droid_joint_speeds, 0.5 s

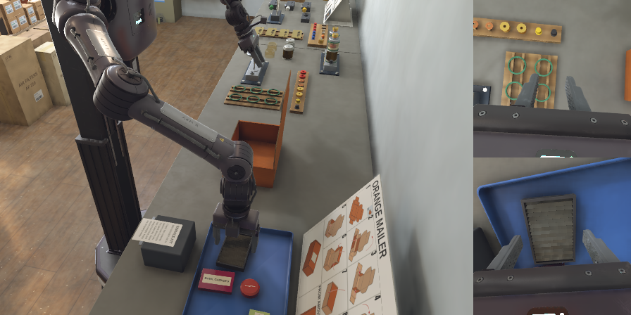R joints 66 47 -99 54 -59 1 12, 518 -415 41, 0 0 -100, 100 -4 0, 91. L joints 74 95 -100 122 -38 -23 106, 438 384 208, 50 0 -86, 1 -100 0, 40. Torso joints 945. Base. Camera 656 -1054 851, -17 77 -62, 98 22 1

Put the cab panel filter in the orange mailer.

[-0.07, -0.08, -0.01, -0.14, 0.06, 0.04, -0.04, 0.22, 0.00, 0.00, 0.00, 0.00, 0.00, 0.00, 0.00, 0.64, 0.000, 0.000, 0.000, 0.000]
